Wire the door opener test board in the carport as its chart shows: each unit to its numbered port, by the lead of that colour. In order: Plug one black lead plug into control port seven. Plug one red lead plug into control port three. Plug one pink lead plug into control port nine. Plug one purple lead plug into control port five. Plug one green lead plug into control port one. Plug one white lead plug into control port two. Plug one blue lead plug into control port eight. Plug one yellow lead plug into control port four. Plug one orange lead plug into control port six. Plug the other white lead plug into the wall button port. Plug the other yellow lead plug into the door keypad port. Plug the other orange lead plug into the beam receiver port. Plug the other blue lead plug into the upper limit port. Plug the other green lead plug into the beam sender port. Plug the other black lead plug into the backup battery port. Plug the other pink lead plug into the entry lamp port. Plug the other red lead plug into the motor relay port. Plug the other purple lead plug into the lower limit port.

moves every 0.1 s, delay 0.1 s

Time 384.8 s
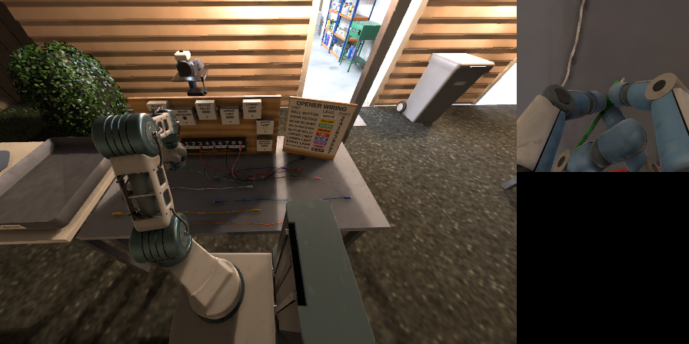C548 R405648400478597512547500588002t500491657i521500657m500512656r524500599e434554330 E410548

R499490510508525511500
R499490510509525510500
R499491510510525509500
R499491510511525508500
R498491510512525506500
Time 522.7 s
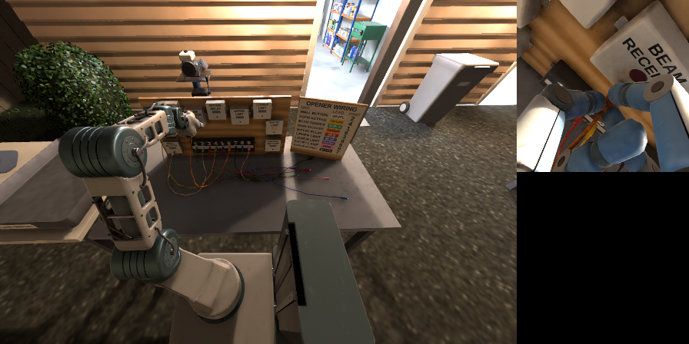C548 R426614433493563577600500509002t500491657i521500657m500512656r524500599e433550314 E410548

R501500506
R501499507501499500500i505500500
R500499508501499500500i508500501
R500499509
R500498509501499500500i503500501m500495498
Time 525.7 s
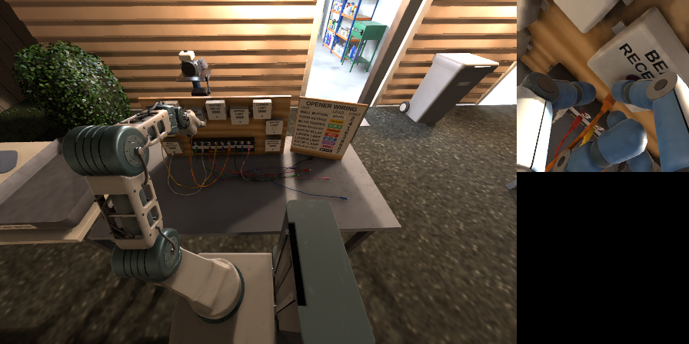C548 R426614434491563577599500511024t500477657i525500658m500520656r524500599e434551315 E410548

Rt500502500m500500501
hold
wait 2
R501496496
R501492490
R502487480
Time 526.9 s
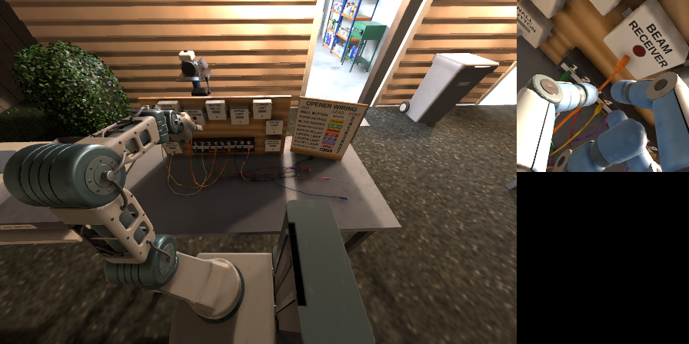C548 R427607413491562578599500511022t500480657i525500658m500520658r524500599e433546296 E410548

R502496449
R502497450
R502498455
R502498461
R501498473
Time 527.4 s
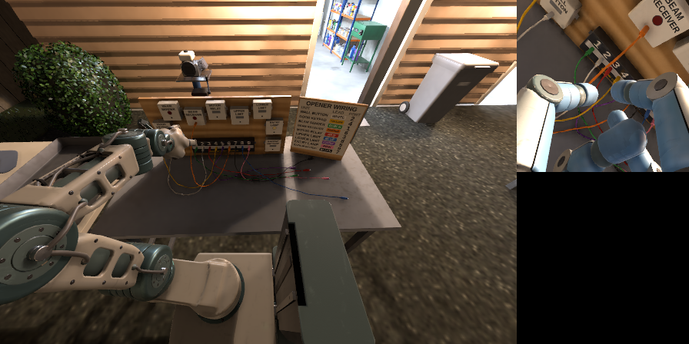C548 R428605387491562578599500512022t500480657i525500658m500520658r524500599e431546269 E410548

R500499483
R501501493
hold
R500500500
hold
B499500500
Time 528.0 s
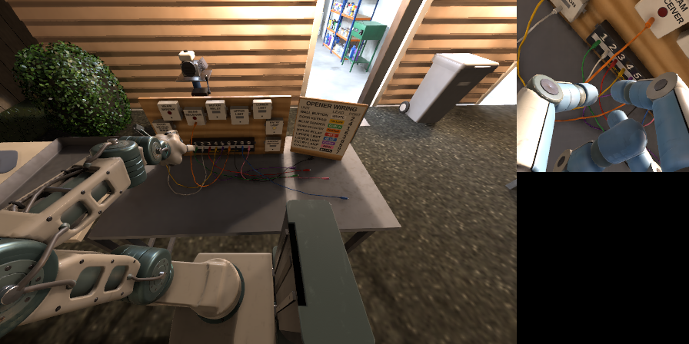C548 R428604381491563577599500511022t500480657i525500658m500520658r524500599e430547260 E410548

B490500501
B475500503
B462500505
B455500506
B457500506
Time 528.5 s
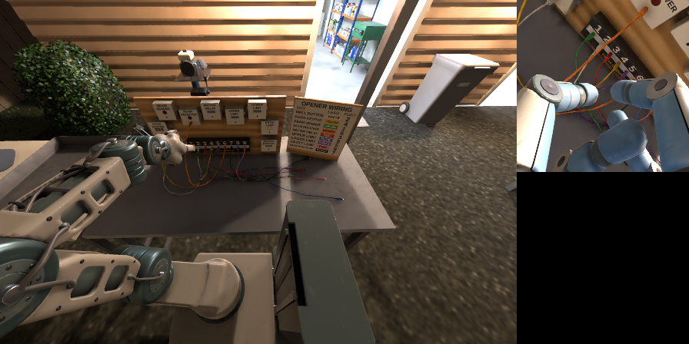C548 R428604381491563577599500511022t500480657i525500658m500520657r524500599e430547260 E410548

B466500505
B481500502
hold
hold
hold
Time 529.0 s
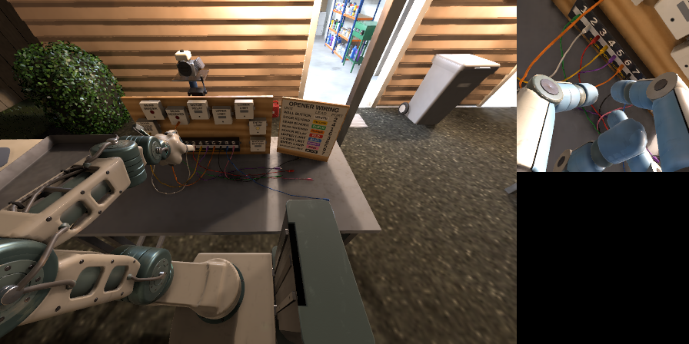C548 R428604381491563577599500512022t500480657i525500658m500520657r524500599e430547260 E410548

hold
hold
R500500500
R505501500499502500500
R512503499498504500500
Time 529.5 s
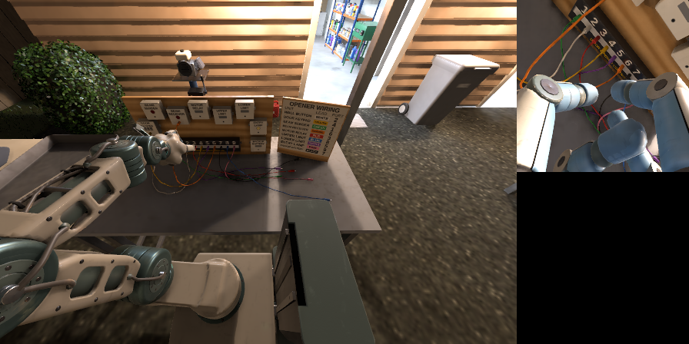C548 R428604381491563577599500511022t500480657i525500658m500520657r524500599e430547260 E410548

R522506498496508499500
R533509497494512499500
R544512497492516500500
R552514497491518501500
R555515496490520502500
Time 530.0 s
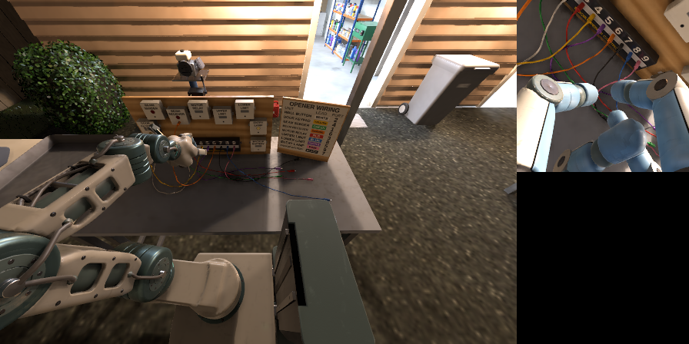C548 R443608379505570571600500494022t500480657i525500658m500520657r524500599e429547263 E410548

R556515496489521502500
R557514496490520502500
R557515496490520503500
R558516496490521504500
R558516497491520505500
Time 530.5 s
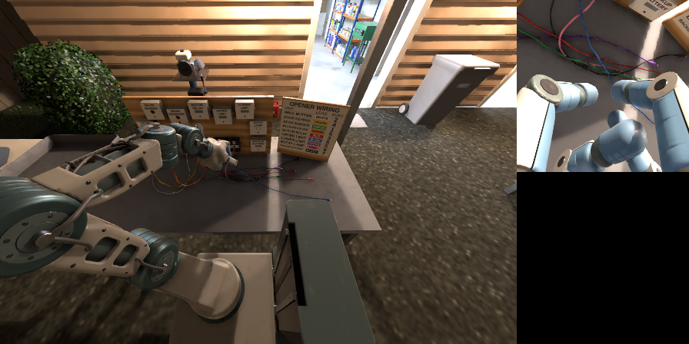C548 R474617377524582551590500457022t500480657i525500658m500520657r524500599e430546279 E410548

R558515497492520506500
R557515496492520506500
R557515496493520506500
R558515496493520507500
R559515496494520508500
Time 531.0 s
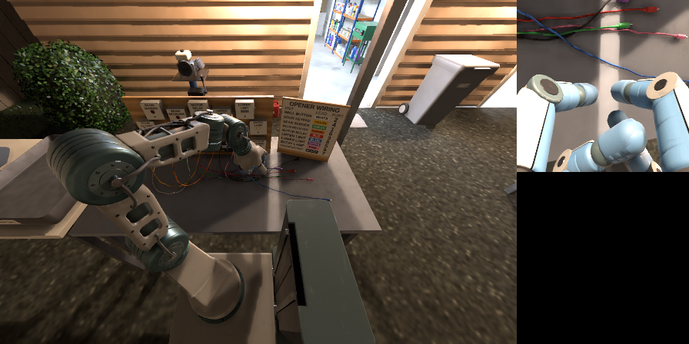C548 R506626374529592527568500427022t500480657i525500658m500520657r524500599e443546303 E410548

R559516496495520508500
R558516496495520508500
R558516496496520509500
R559516496497520509500
R559515495498519509500
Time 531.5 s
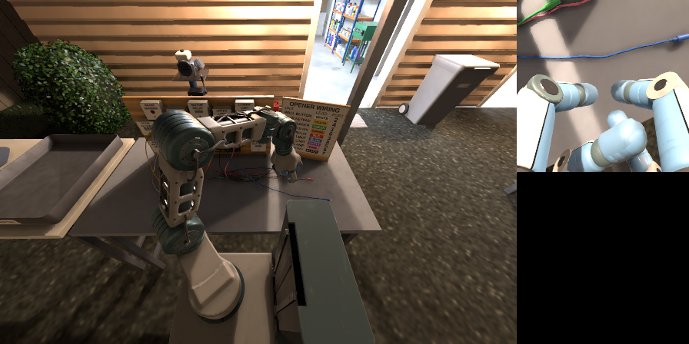C548 R537634371520598507536500407022t500480657i525500658m500520657r524500599e469551324 E410548

R559515495498519509500
R559516495499519509500
R556519495500519509500
R551521495501517508500
R539526496501513506500
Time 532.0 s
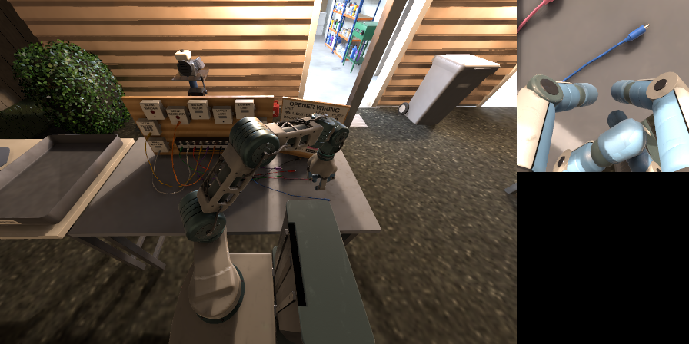C548 R568643368503600499500499400022t500480657i525500658m500520657r524500599e504563336 E410548

R525531497501509504500
R512533499501505502500
R505530500
R501524501501501500500
R499517500
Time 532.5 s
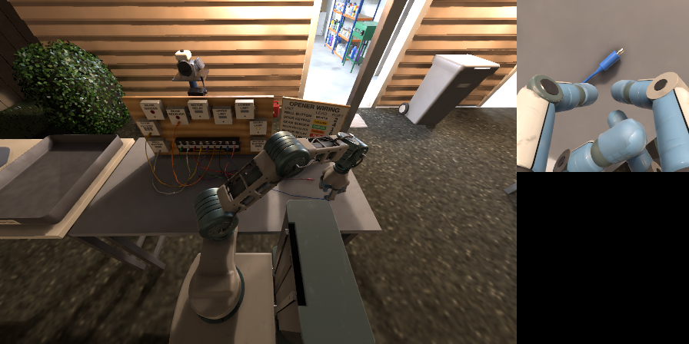C548 R581659367495600500485499401022t500480657i525500658m500520657r524500599e522574338 E410548

R499509500
hold
hold
hold
Rt500504500i506500499m500495500
hold
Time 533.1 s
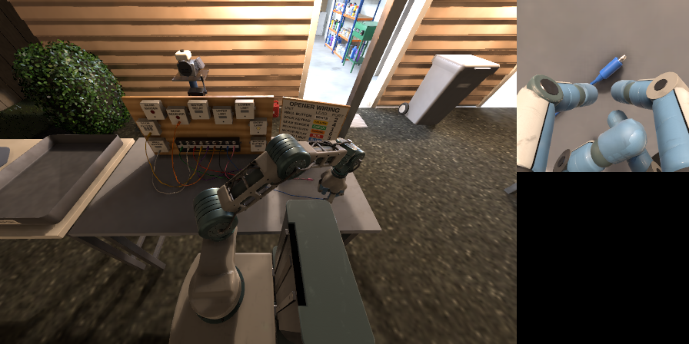C548 R581664367495600501484500401022t500480657i525500658m500520657r524500599e522576338 E410548

Ri506500499
Ri508500500
Rt500501500i509500500
Ri510500500
Ri508500500
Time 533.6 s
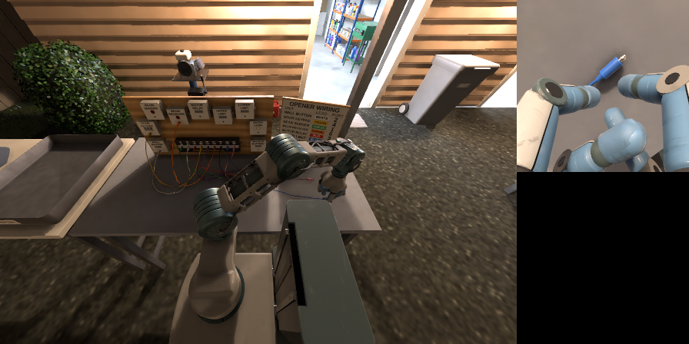C548 R581664367495600501484500401013t500484657i535500657m500516657r524500599e522576338 E410548

hold
hold
hold
hold
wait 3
R501505503
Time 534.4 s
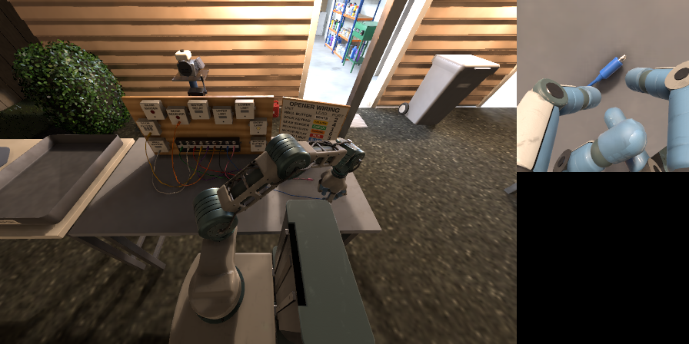C548 R581664367495600501484500401012t500484657i543500657m500516657r524500599e522576338 E410548

R502511506500501500500
R503514507500502500500
R503515507
R502512504
R501508501
